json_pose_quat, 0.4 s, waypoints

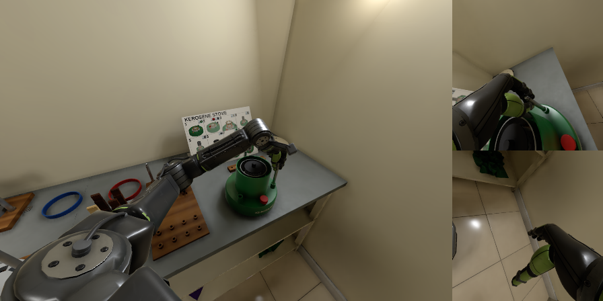R 224 -325 511, -10 -20 -97, 99 7 -12, 96, tips 15 -12 123, 21 106 124, 4 106 125, -13 107 122, -28 104 102. L 584 136 1039, 5 -9 -99, -96 25 -7, 1, tips 15 -39 125, 25 -58 127, 6 -53 124, -10 -43 56, -22 -42 51. Base. Head 34 35. Camera 95 49 1437, 68 46 -57, 56 -83 0
{"right": {"position": [0.224, -0.325, 0.511], "rotation": [0.030, 0.672, 0.732, -0.109], "gripper": 0.096, "thumb": [0.015, -0.012, 0.123], "index": [0.021, 0.106, 0.124], "middle": [0.004, 0.106, 0.125], "ring": [-0.013, 0.107, 0.122], "little": [-0.028, 0.104, 0.102]}, "left": {"position": [0.584, 0.136, 1.039], "rotation": [0.006, 0.609, -0.791, 0.051], "gripper": 0.001, "thumb": [0.015, -0.039, 0.125], "index": [0.025, -0.058, 0.127], "middle": [0.006, -0.053, 0.124], "ring": [-0.010, -0.043, 0.056], "little": [-0.022, -0.042, 0.051]}, "base": [0.000, 0.000, 0.000], "head": [0.593, 0.610]}

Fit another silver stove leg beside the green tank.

{"left": {"position": [0.585, 0.136, 1.040], "rotation": [0.006, 0.610, -0.791, 0.051], "gripper": 0.006, "thumb": [0.015, -0.036, 0.125], "index": [0.025, -0.061, 0.127], "middle": [0.006, -0.056, 0.124]}}
